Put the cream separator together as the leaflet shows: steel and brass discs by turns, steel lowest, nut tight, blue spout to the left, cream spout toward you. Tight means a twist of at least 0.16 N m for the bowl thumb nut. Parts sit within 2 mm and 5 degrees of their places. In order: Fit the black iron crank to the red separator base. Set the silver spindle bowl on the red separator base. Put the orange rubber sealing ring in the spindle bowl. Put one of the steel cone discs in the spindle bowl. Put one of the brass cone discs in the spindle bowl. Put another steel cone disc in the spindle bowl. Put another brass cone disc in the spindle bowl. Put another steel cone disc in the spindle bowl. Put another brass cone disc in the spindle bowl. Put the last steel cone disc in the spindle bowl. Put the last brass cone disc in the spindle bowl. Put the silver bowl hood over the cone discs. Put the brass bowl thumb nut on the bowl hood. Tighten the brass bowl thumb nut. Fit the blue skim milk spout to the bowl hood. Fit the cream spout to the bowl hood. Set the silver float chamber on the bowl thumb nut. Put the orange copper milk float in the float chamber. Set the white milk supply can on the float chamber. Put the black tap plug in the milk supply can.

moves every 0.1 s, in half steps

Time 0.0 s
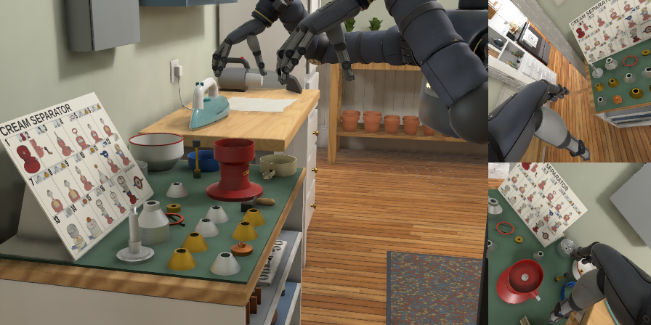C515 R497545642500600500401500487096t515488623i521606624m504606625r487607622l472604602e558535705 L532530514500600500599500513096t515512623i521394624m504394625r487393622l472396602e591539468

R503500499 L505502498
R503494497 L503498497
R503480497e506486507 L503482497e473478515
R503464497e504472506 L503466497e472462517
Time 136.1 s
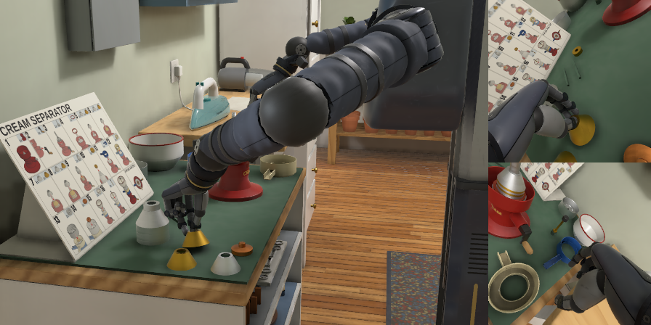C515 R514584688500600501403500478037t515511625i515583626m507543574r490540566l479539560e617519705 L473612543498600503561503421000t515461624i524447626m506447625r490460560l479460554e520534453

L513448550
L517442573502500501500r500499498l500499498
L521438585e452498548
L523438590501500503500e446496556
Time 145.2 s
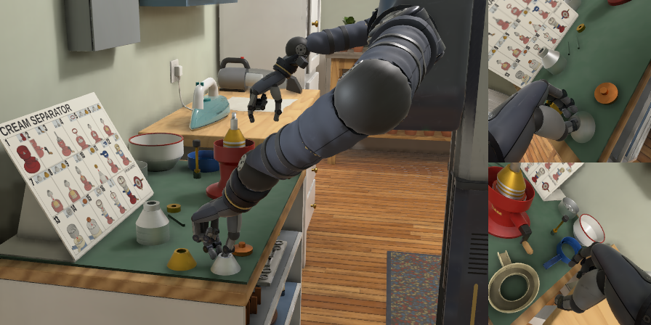C515 R514584688500600501403500478037t515511625i515583626m507543574r490540566l479539560e617519705 L489615517497600503573504432007t515464624i524441625m506443625r490460566l479461559e543527438

L504502500m500505500
Lt500497501i500504501m501500500
Lt500502500i500504500
Li500505500m500500499
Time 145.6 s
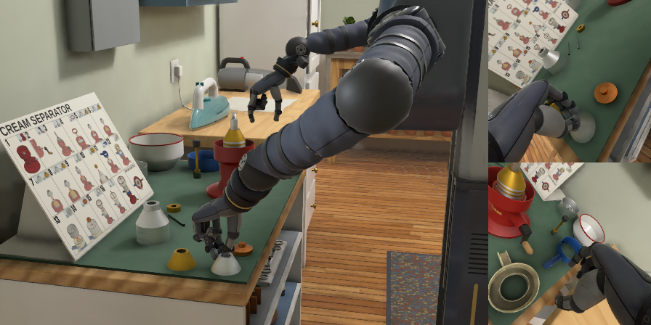C515 R514584688500600501403500478037t515511625i515583626m507543574r490540566l479539560e617519705 L489615517497600503573504432004t515463625i524445626m507445626r490460566l479461559e543527438

Lt501495498i499502499m499504499
Lt501488497i499503498m499506498r500500497l500500498
L504500501t501491498m500504499
L504490501m500504498l501500497
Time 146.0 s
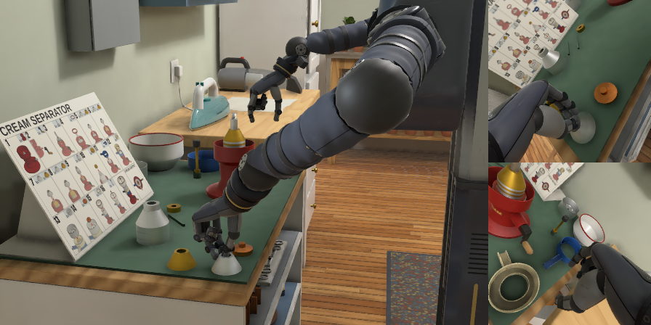C515 R514584688500600501403500478037t515511625i515583626m507543574r490540566l479539560e617519705 L489615517497600503573504432002t515463624i524446625m506445626r490460564l478461558e543527438

L502478505t500492497i499504498m500506497r500500497
L503464525t501491497i499505498l501499498e480494507
L504456551t501490497r500500497l500500498
L503450576i499504499r500500497l500500498
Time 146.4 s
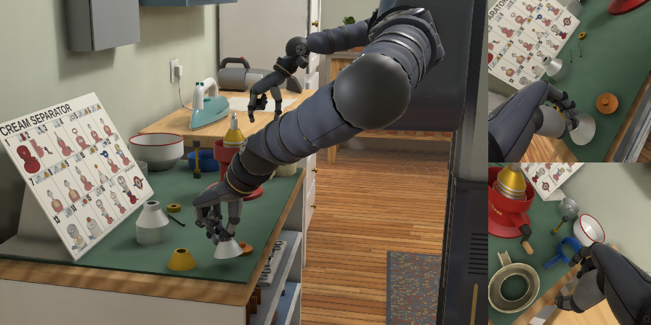C515 R514584688500600501403500478037t515511625i515583626m507543574r490540566l479539560e617519705 L489607522497600503574504432000t515462624i524447625m507447625r490460561l479460555e542525439

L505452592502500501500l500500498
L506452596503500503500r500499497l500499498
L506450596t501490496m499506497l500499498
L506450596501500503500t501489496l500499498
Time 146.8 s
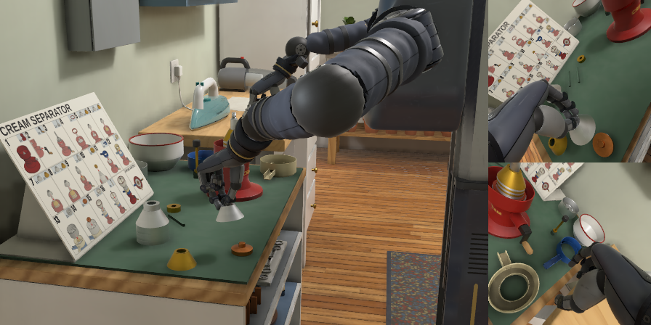C515 R514584688500600501403500478037t515511625i515583626m507543574r490540566l479539560e617519705 L490598540496600504574506432000t515462624i524447625m507447625r491459558l479460553e528530446

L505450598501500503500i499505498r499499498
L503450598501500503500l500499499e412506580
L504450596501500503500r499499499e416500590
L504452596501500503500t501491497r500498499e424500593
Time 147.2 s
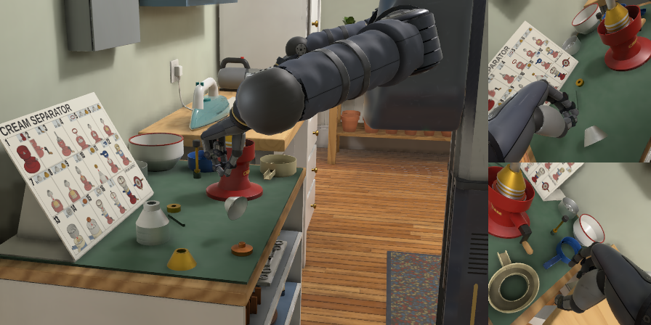C515 R514584688500600501403500478037t515511625i515583626m507543574r490540566l479539560e617519705 L490587561494600505573507433000t515457623i523449624m506449624r490458556l478458551e510532463

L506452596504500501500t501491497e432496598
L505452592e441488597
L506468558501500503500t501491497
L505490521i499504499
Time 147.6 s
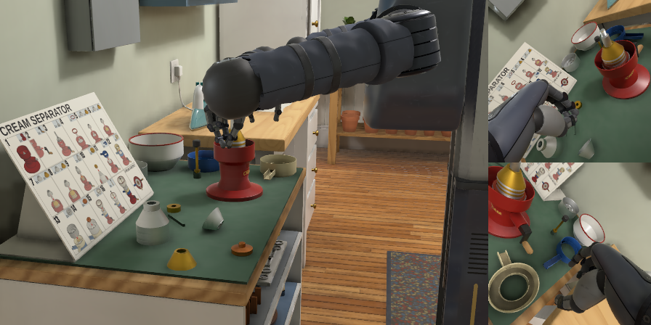C515 R514584688500600501403500478037t515511625i515583626m507543574r490540566l479539560e617519705 L491576581493600506573509433000t516456623i523448624m506449624r490457556l478458551e498530481

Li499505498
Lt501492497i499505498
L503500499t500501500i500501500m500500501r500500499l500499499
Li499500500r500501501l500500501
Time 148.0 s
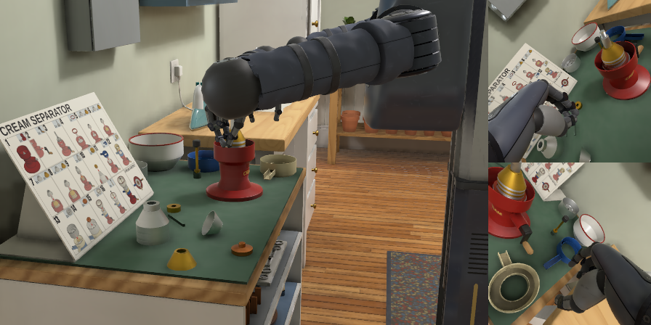C515 R514584688500600501403500478037t515511625i515583626m507543574r490540566l479539560e617519705 L491576581493600507573510433000t516456623i524449624m506449624r490457556l478458551e498530481

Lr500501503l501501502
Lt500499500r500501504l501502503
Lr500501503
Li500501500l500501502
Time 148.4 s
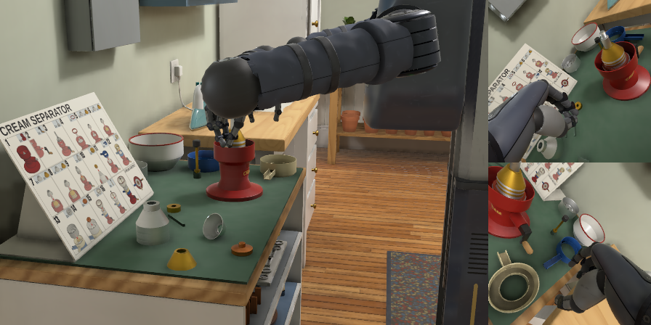C515 R514584688500600501403500478037t515511625i515583626m507543574r490540566l479539560e617519705 L491576581493600507573510433000t515458623i523448625m506449625r490458559l479459553e498530481

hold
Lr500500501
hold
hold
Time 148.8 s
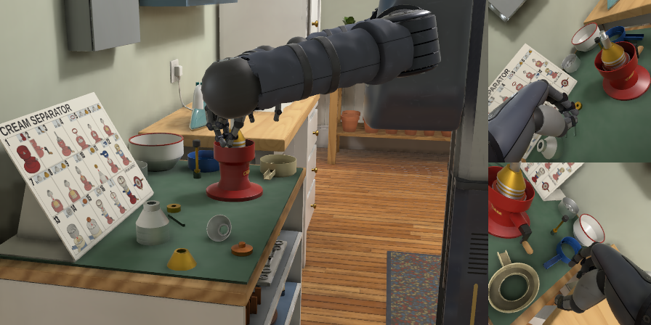C515 R514584688500600501403500478037t515511625i515583626m507543574r490540566l479539560e617519705 L491576581493600507573510433000t515458623i523448625m506449625r490458560l478460555e498530481

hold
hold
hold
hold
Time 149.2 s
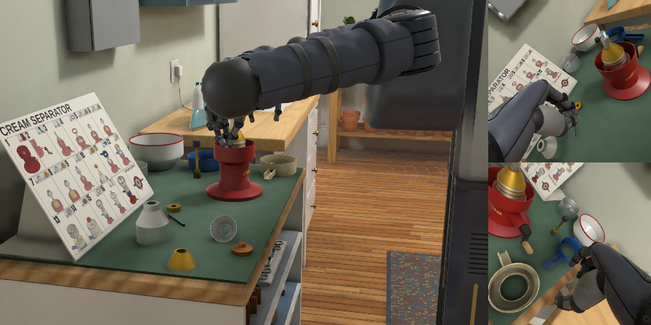C515 R514584688500600501403500478037t515511625i515583626m507543574r490540566l479539560e617519705 L491576581493600507573510433000t515458623i523448625m506449625r490458560l478460555e498530481

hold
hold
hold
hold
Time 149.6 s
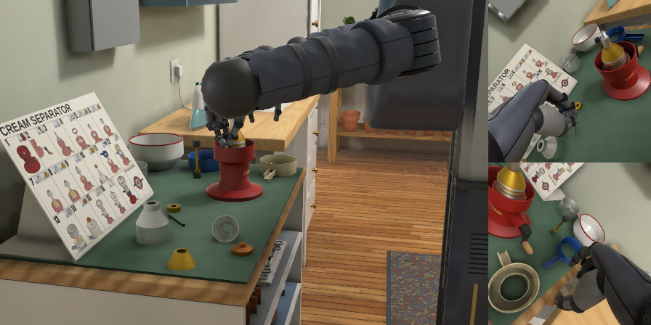C515 R514584688500600501403500478037t515511625i515583626m507543574r490540566l479539560e617519705 L491576581493600507573510433000t515458623i523448625m506449625r490458560l478460555e498530481

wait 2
Lt500503501i501494502m500502498
Lt499519504i502479504m499510486r500501501
Lt499530504i498464503m499513469r500500502l501500502
Lt500540501i493457498m500508460r500500503l500500502
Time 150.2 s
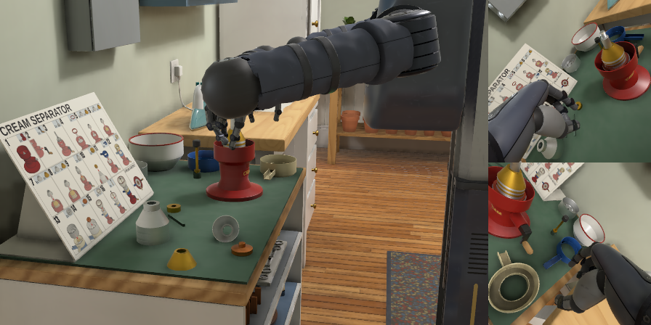C515 R514584688500600501403500478037t515511625i515583626m507543574r490540566l479539560e617519705 L491576581493600507573510433015t515474627i525428629m505459610r490459561l478460555e498530481

Lt501532498i492468496m501499467r500499503l500500503
Lt500526495i493481495r500500502
Lt500515496r500500502l500500502
Lm500498497
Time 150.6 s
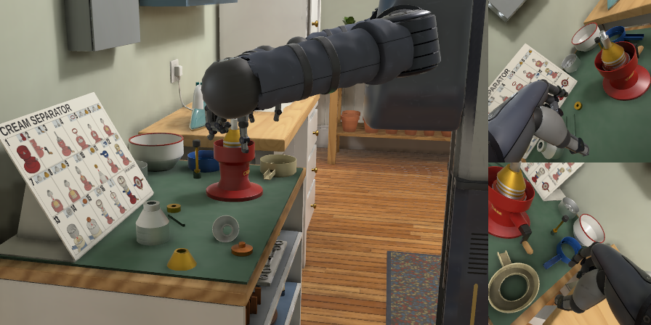C515 R514584688500600501403500478037t515511625i515583626m507543574r490540566l479539560e617519705 L491576581493600507573510433064t515507625i516397625m506458578r490458564l478460558e498530481

Lm500498497r500501501
Ll501501501
Lt500492502i500503501r500501501
L503504497497498501500t500484502i500511502
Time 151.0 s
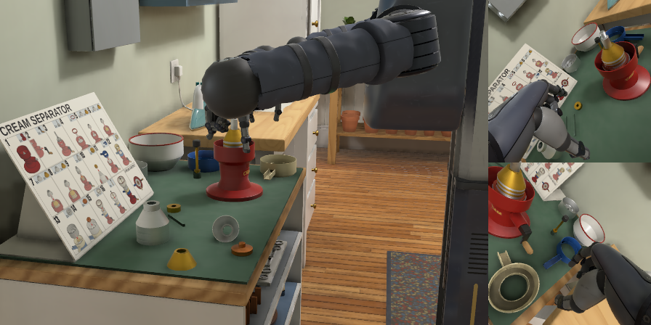C515 R514584688500600501403500478037t515511625i515583626m507543574r490540566l479539560e617519705 L491576581493600506574510433068t515509624i515396624m506456574r490460566l479461559e498530481

L503508493493496502500i500511501
L503516486487490506500t500495500i500512500
L503522480480486507500t500498500i500503500
L505528476476482508500i500501500
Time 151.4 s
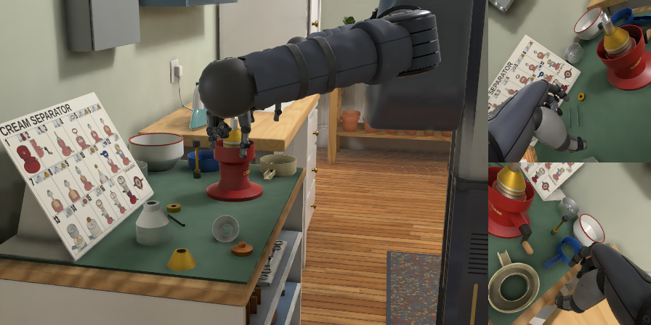C515 R514584688500600501403500478037t515511625i515583626m507543574r490540566l479539560e617519705 L491579578490599497577506437051t515499625i515409625m506456574r490460566l479461560e497531484

L504532474473480509500t500493500i500505501m500500499r500500499l500500499
L504534472473480509500t500501500i500501500m500501500r499500500l500499500
L504534472470480510500t500496500i500506500m500500499r500500499l500500499
L504534472470480510500t500501499i500499499m500500501r500500501l500500501
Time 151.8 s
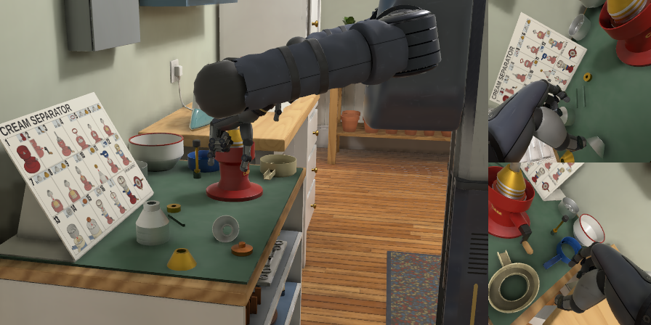C515 R514584688500600501403500478037t515511625i515583626m507543574r490540566l479539560e617519705 L491586570485595473587500450046t515495625i515412626m506456574r490460565l479461559e494533493

L504534472470480510500t500496500i500502500m500500499r501500500l500501500e491510546
L503534471470480510500t500502500i500497500m500500501r500500501l500500501e492508544
L503534471470478510500e491502546
L503534471473478509500t500502500e492494548
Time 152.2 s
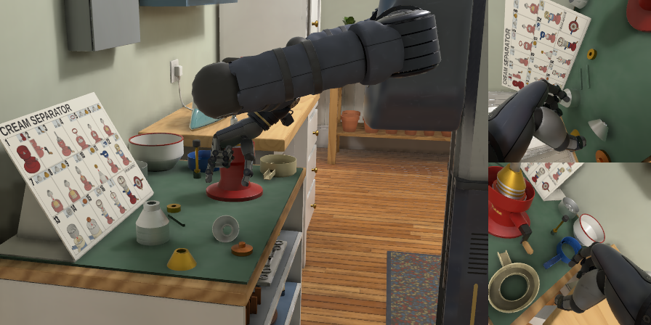C515 R514584688500600501403500478037t515511625i515583626m507543574r490540566l479539560e617519705 L491593563484586451594497465047t515496625i515411626m506456574r490460566l479461560e492535504

L503534471473480509500e492488548
L503534471471480508500e494484555
L503534471471480508500e493474562
L502532473475482510500e495470562
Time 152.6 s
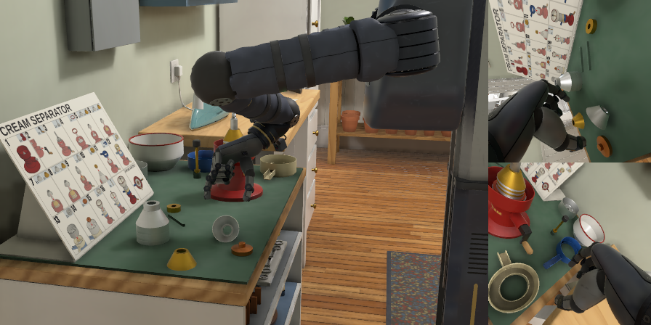C515 R514584688500600501403500478037t515511625i515583626m507543574r490540566l479539560e617518705 L491600556488573432598498480048t515496625i515410626m506456575r490460566l479461560e491531515

L501528475477484508500e499472559
L502518484483488506500e501484543
L502512490490492505500e503496527
L502506494e501498509
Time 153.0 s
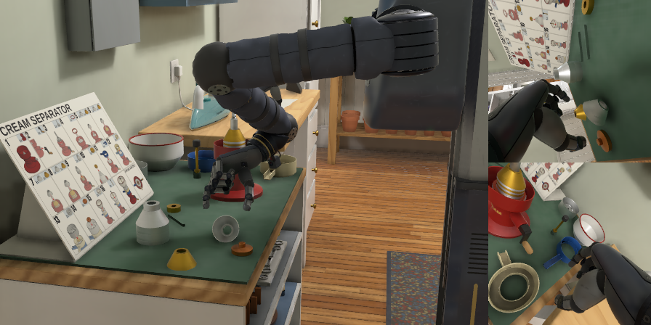C515 R514584688500600501403500478037t515511625i515583626m507543574r490540566l479539560e617519705 L491603552490565424599500487048t515496625i515410626m506456575r490460566l479461560e491528525

L503502497498498499500e499494502
hold
hold
L502510501
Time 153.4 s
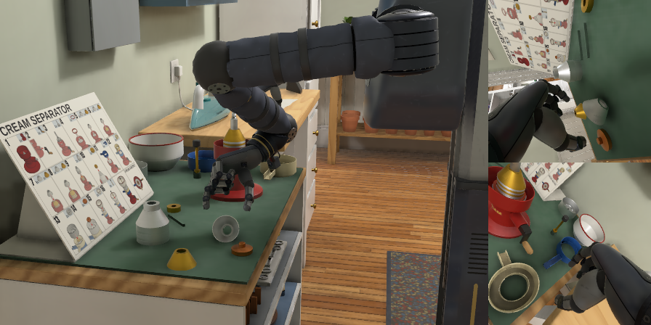C515 R514584688500600501403500478037t515511625i515583626m507543574r490540566l479539560e617518705 L491603552491564424599500488048t515496625i515410626m506456575r490460566l479461560e491527526

L502520501
L504536501497500501500
L503546503496500500500
L503544503496502500500
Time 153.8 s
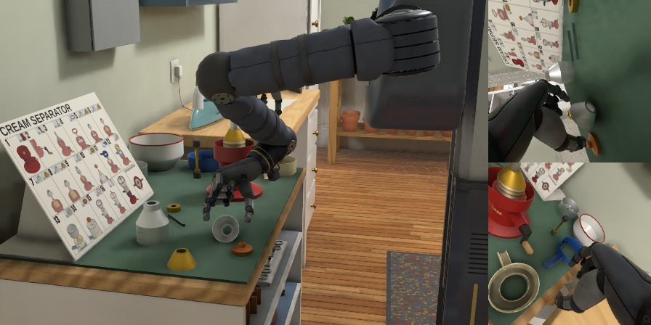C515 R514584688500600501403500478037t515511625i515583626m507543574r490540566l479539560e617518705 L491611553491562422599500488048t515496625i515410626m506456575r490460566l479461560e492532528

L503534503
L502526501
L503520499
L503512499
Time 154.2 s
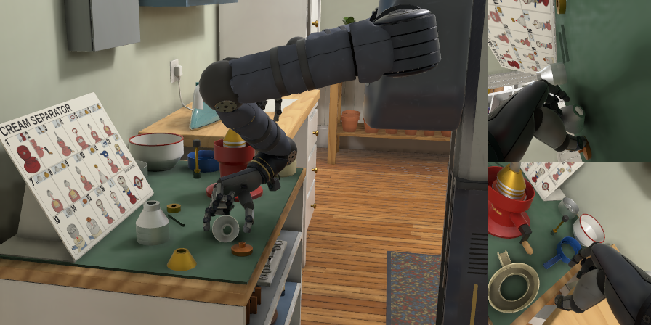C515 R514584688500600501403500478037t515511625i515583626m507543574r490540566l479539560e617518705 L491616553490562422599500488048t515496625i515410626m506456575r490460566l479461560e493537530

hold
hold
Lt500497500i500503500
Lt500490500i500511500
Lt500490500i500511500
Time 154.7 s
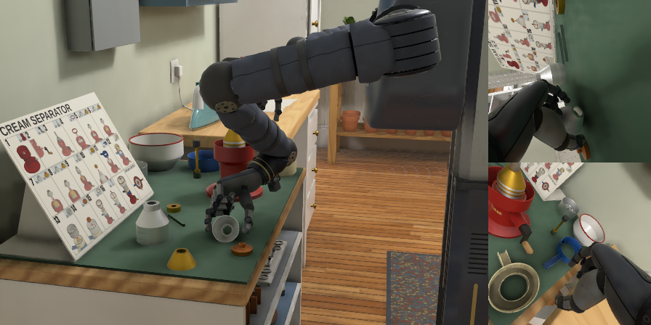C515 R514584688500600501403500478037t515511625i515583626m507543574r490540566l479539560e617518705 L491616553490562422599500488043t515493625i515414626m506456575r490460566l479461560e494537530

Lt500490500i500511500
Lt500491500i500512500
Lt500491500i500511500
Lt500502500i500501500
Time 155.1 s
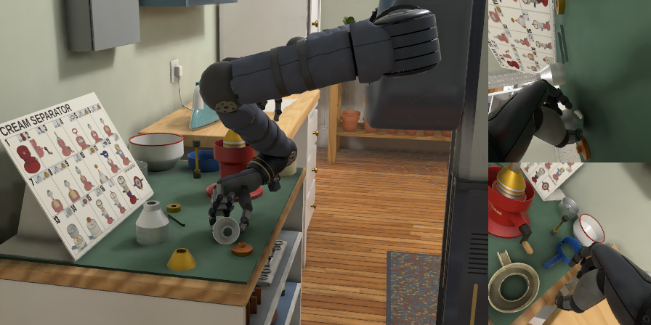C515 R514584688500600501403500478037t515511625i515583626m507543574r490540566l479539560e617518705 L491616553490562422599500488023t515480625i515429626m506456575r490460566l479461560e493537530

Lt500500499i500502499m500500498r500500498l500500498
Lt500496499i500506499m500500497r500500497
Lt500493499m500500497l501500497
Lt500497500i500502500m500500501r500500501l501500501
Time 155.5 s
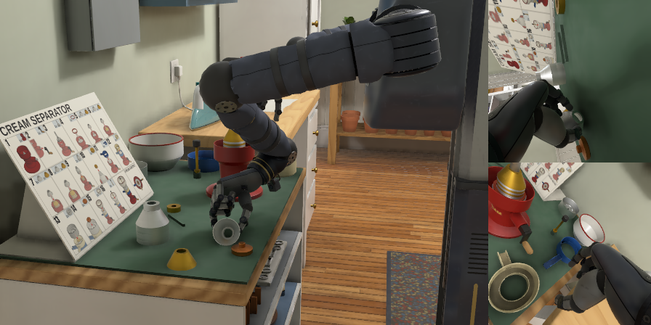C515 R514584688500600501403500478037t515511625i515583626m507543574r490540566l479539560e617518705 L491616553490562422599500488018t515478624i515433625m506456572r490460564l479461558e493537530

Lt500498500i500501500
Lt500497500i500503500m500500501r499500500l500499500
Lm500500497r500500497l500500498
Rt500501500i500499500 Lm500500498r500500498
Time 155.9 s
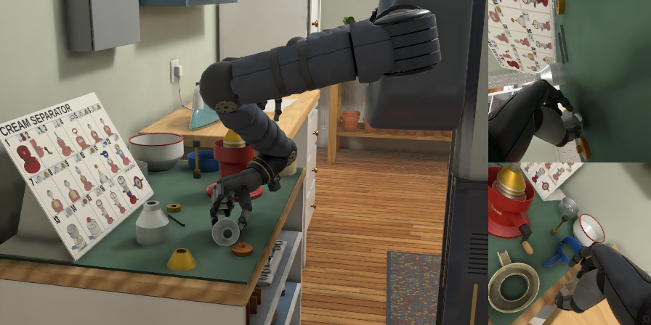C515 R514584688500600501403500478037t515511625i515583626m507543574r490540566l479539560e617518705 L491616553490562422599500488016t515476624i515435625m506456572r490460564l479460558e493537530

R501498492500498500500t500509500i500490500 L504494506t500499500i500500499m500500498r500500499
R499492480501496498500t500511500i500488500 L505484515t500502500i500495500m500500501r500500501l500500501
R495480457501490496500t500511500i500488500 L505468526t500506500i500490500m500500502r500500502l500500502
R490468436502484494500t500510500i500488500 L505452532i499490501e497466520
